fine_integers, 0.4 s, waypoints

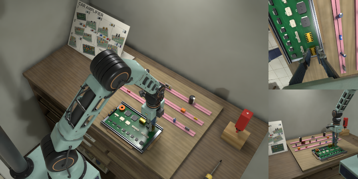R 452 -92 71, 0 0 -100, 100 -1 0, 21. Base. Camera -132 -469 1170, 49 41 -77, 63 -77 0
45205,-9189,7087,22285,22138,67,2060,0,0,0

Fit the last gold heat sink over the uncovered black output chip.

45214,-9189,6886,22285,22136,69,3560,1,1,0
